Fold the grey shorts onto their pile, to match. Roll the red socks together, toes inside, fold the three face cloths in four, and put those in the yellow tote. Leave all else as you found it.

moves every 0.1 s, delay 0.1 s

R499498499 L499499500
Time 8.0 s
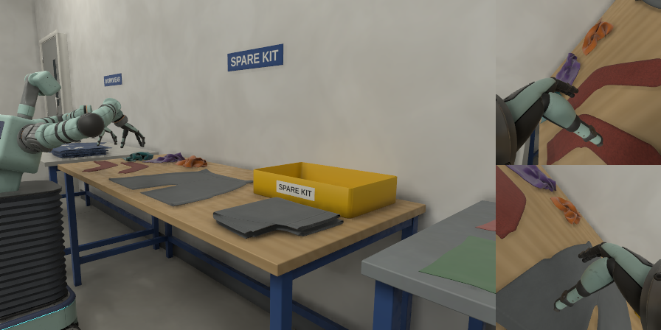C509 R360540675500600500573500568080t513490603i518589604m503590605e351511586 L298546754500600500427500432081t513510603i518411604m503411605e222516781

B501500497
L499498499 B503501489
R499499500 B507502478
B510502467
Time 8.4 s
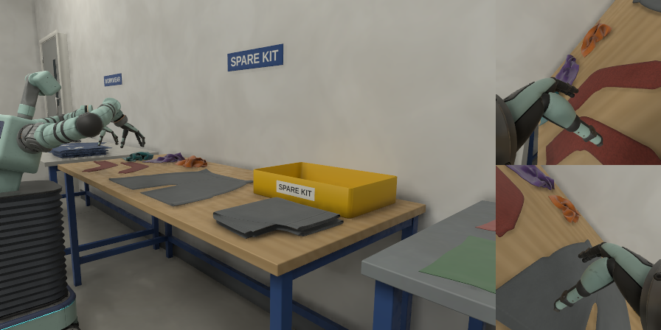C509 R360540673500600500575500566080t513490603i518589604m503590605e350511585 L301546752500600500425500434081t513510603i518411604m503411605e224516782

B513503456
B517504447
B519504439
B521504433
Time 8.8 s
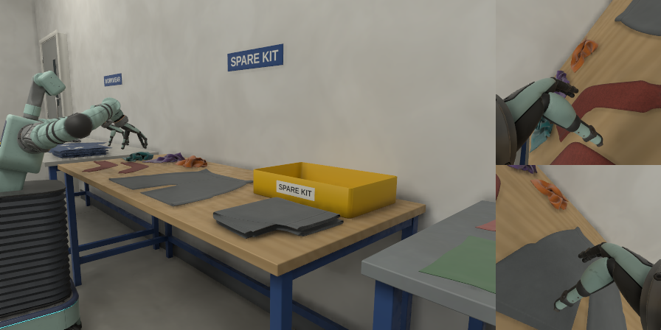C509 R367540658500600500583500555080t513490603i518589604m503590605e345511574 L320546746500600500417500445081t513510603i518411604m503411605e245516785

B522504428
B523504424
B524505422
B524505423
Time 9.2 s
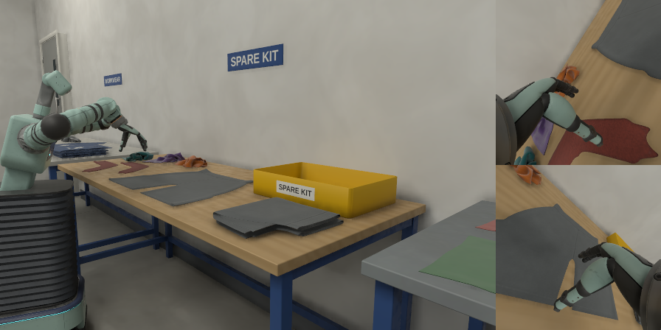C509 R373540637500600500593500538080t513490603i518589604m503590605e333511557 L343546732500600500407500462081t513510603i518411604m503411605e281516784

B524504424
B523504427
B521504432
B519504439
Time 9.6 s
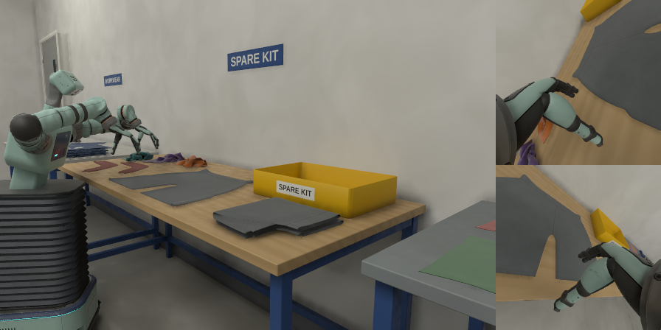C509 R374540608500600500599500513080t513490603i518589604m503590605e316511542 L369546707500600500401500487081t513510603i518411604m503411605e319516775

B516504446
B513503455
B511502465
B508502476
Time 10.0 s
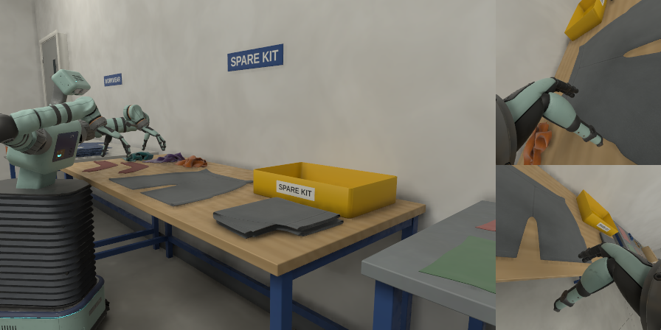C509 R370540591500600500600500497080t513490603i518589604m503590605e302511534 L381546689500600500400500503081t513510603i518411604m503411605e344516764

B504501488
hold
hold
hold
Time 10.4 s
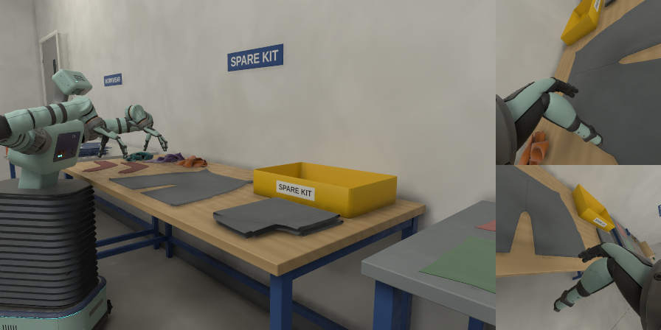C509 R369540587500600500600500494080t513490603i518589604m503590605e299511532 L384546685500600500400500506081t513510603i518411604m503411605e350516760

hold
hold
R500502500 L500502500e499493502
R500509501e502504500 L500509501e498486503
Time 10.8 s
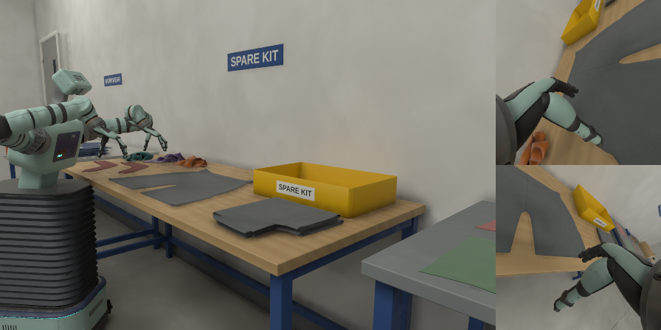C509 R369541587500600500600500494080t513490603i518589604m503590605e299511532 L384546685500600500400500506081t513510603i518411604m503411605e350516760

R499513501e502507500 L499513501e499487503
R499510500e501510500 L499510501e500490502
R498502500 L498502501e498490501
L498496501e497491501
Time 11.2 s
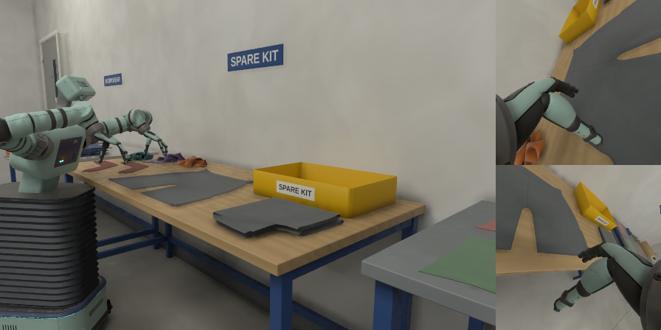C509 R370546587500600500600500494080t513490603i518589604m503590605e299514532 L384551685500600500400500506081t513510603i518411604m503411605e349511761

hold
hold
hold
R499500509500501500500t500501501i500499501m500498500 L506500504501502500500t500499501i500501501m500502500
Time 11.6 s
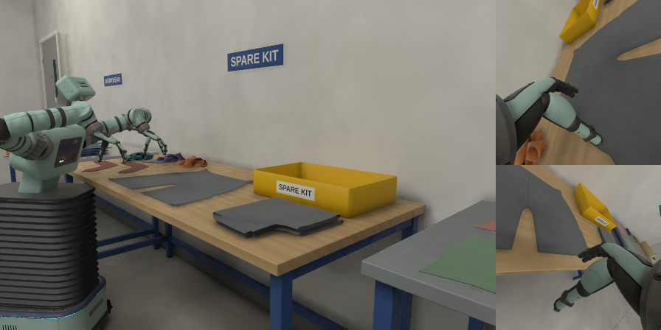C509 R369545587500600500600500494080t513490603i518589604m503590605e298513532 L383551685500600500400500506081t513510603i518411604m503411605e348508761

R497499520500503500500t500507501i500493501m500493500 L510499508502504500500t500493501i500507501m500507500
R495498531500505500500t500511501i500488501m500488500 L515498513502506499500t500489501i500512501m500512500
R494499539500506500500t500515501i500490500m500488500 L519499517503507499500t500486501i500510500m500512500
R493500542500506500500t500512500i500494499m500488500 L521499518503508499500t500488500i500506499m500512500
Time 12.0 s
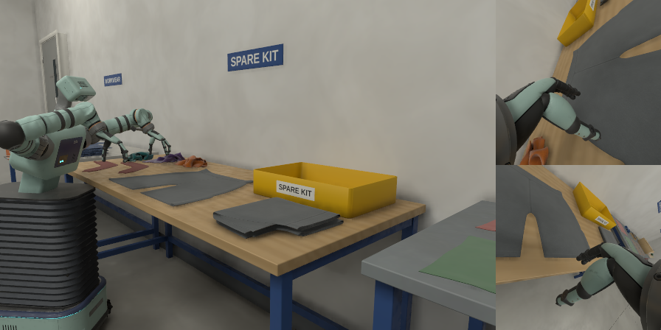C509 R368545597500600500599500489069t513498604i518579607m503581605e307516534 L389551689501600503401500513069t513502605i518421607m503419605e347510764

R492500541500506500500t500510500i500493499m500489500 L521499517503508499500t500490500i500507499m500511500
R491500540500506500500t500505500i500497500m500495500 L521499517504508498500t500495500i500503500m500505500
R490500540500506500500t500503500i500496500m500496500e539487533 L520499516504508498500t500496500i500504500m500504500
R489501539500506500500t500501500i500500499m500499500e533480535 L520498515503508499500t500499500i500500499m500501500
